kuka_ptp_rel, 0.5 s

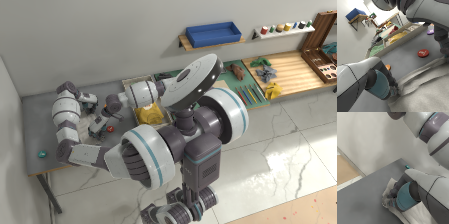R joints 75 22 -91 94 72 -43 -21, 554 169 23, 0 2 -100, 2 100 2, 0, tips 19 49 153, 32 63 155, 6 62 153. L joints 62 23 -45 62 81 -81 -80, 753 116 22, -1 0 -100, 16 99 0, 0, tips 22 -46 154, 31 -63 155, 6 -60 154. Torso joints 524. Base. Camera -381 511 1531, 45 -42 -78, -58 -81 10

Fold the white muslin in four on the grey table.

R: PTP_REL {A1 -0.37, A2 -0.27, A3 0.09, A4 -0.46, A5 -0.04, A6 0.65, A7 -0.41}
R: GRIP(0.4)
L: PTP_REL {A1 0.00, A2 0.02, A3 0.26, A4 -0.81, A5 0.51, A6 -0.20, A7 -0.81}
